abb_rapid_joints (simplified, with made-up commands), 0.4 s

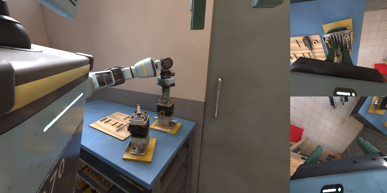R joints 143 19 -77 85 -53 115 -102, 358 -74 534, 0 0 -100, 0 100 0, 110. L joints 90 69 -61 73 80 -103 -151, 474 577 218, 0 0 -100, 47 -88 -1, 20. Torso joints 486. Base. Camera 236 -255 489, 12 95 -30, 99 -14 -4
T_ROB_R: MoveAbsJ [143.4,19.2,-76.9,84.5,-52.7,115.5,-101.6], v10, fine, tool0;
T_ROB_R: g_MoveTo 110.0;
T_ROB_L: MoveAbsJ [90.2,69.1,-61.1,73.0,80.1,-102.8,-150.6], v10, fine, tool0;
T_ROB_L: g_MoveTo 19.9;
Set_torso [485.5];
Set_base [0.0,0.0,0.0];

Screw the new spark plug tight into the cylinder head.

T_ROB_R: MoveAbsJ [142.9,19.4,-77.1,84.7,-52.8,115.2,-101.7], v10, fine, tool0;
T_ROB_L: MoveAbsJ [90.9,68.8,-62.7,72.5,80.6,-102.6,-166.3], v20, fine, tool0;
T_ROB_L: g_MoveTo 0.0;
Set_torso [487.1];
Set_base [-0.1,0.0,0.0];
